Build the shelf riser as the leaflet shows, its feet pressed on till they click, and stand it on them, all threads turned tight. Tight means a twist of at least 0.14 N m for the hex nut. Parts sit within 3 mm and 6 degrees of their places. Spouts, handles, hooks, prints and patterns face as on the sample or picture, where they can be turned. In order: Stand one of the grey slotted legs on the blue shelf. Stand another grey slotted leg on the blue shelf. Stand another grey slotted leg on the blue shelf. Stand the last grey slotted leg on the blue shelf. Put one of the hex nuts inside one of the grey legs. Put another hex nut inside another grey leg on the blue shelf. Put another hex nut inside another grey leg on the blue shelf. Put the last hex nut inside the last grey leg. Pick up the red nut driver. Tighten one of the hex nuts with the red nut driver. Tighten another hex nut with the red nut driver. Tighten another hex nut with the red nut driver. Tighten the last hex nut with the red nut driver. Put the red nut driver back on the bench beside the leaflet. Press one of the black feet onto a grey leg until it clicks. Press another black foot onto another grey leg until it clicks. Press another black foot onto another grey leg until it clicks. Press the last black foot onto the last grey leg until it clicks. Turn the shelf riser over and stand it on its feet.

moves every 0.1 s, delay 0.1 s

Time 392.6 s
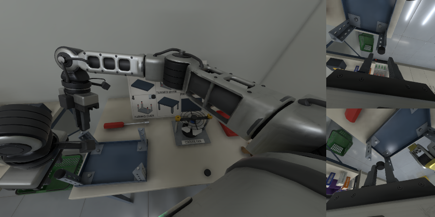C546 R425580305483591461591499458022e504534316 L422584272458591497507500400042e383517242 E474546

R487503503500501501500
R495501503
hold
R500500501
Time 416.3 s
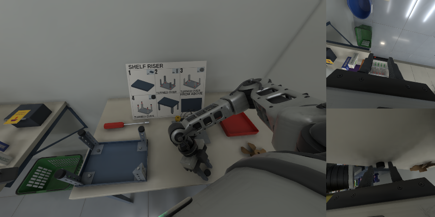C546 R544622279559571460556500583023e575555321 L390583256458591497507500400042e374524198 E474546

R500500500500500500490
R500500500500500500490
R500500500500500500490
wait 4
R500495500
R499489500
R495479500500499500500
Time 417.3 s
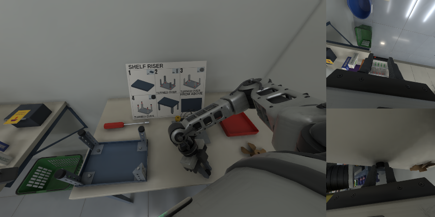C546 R544620279558571460556500583023e576554321 L390583256458591497507500400042e374524198 E474546

R491469499
R485462499500498500500e487483511
R479458499e476476515
R474458499499498499500e466471516
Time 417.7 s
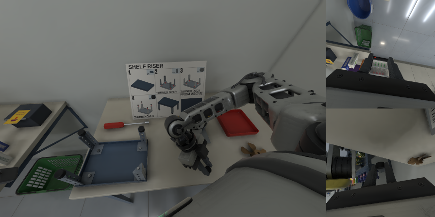C546 R537603279559571462554500584023e570546326 L390583256458591497507500400042e374524198 E474546

R471461498499497499500e461471514
R466465498500498500500e459475510
R462468497500498500500e455472507
R459473497499498500500e454477503
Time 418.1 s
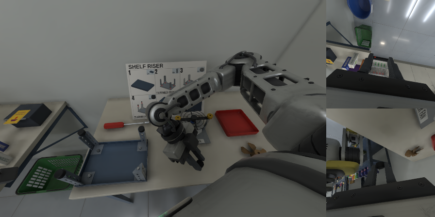C546 R523587278561571465551500586023e552533331 L390583256458591497507500400042e374524198 E474546

R456478497500498500500e454486499
R454483497500498500500e453484495
R453488497500498500500e452482491
R453494497500498500500e454488488
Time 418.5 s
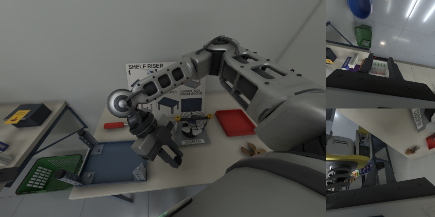C546 R502579277563571467548499588023e530526328 L390583256458591497507500400042e374524198 E474546

R454499497500498501500e455488484
R459503498500498501500e462492484
R466505499500498500500e471500486
R478504499
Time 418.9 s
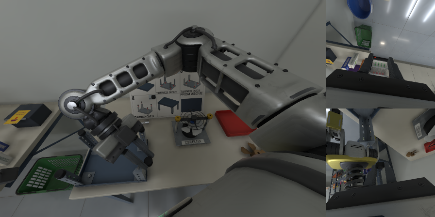C546 R486579276563571468545500589023e513523322 L391583256458591497507500400042e375524198 E474546

R488503499
R495502500
R499501500
hold
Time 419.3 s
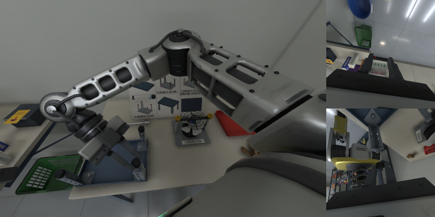C546 R481580276564571469545500590023e510524320 L390583256458591497507500400042e374524198 E474546

hold
R500503500
R500506500
R500511500
R500514500
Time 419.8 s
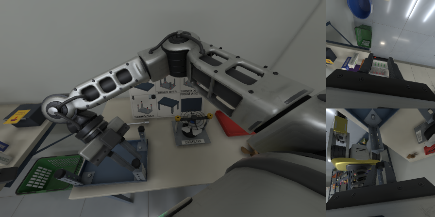C546 R481583276564571469545500589023e510525320 L390583256458591497507500400042e374524198 E474546

R501514500
R501513500500499501500
R500510500
R500507500500500500500
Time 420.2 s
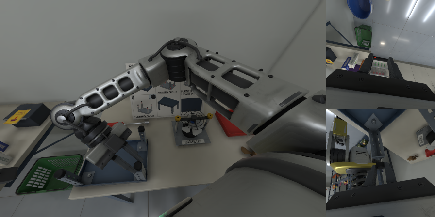C546 R481588276563571469544500590023e510528320 L390583256458591497507500400042e374524198 E474546

R500504500
R500504500
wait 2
R500502500
R500500500
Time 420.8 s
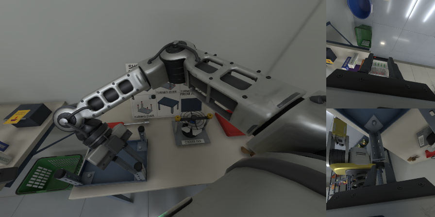C546 R481589276564570469544500590023e509529320 L390583256458591497507500400042e374524198 E474546

R501499500
hold
R501500499
R500502499
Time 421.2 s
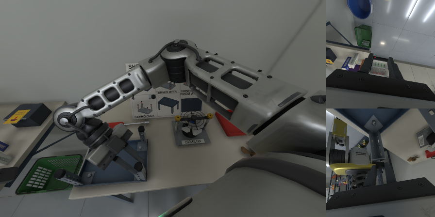C546 R481589275563571469544500590023e510528320 L390583256458591497507500400042e374524198 E474546

R500503500
R500504500
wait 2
R500502500
R500500500
R499499501
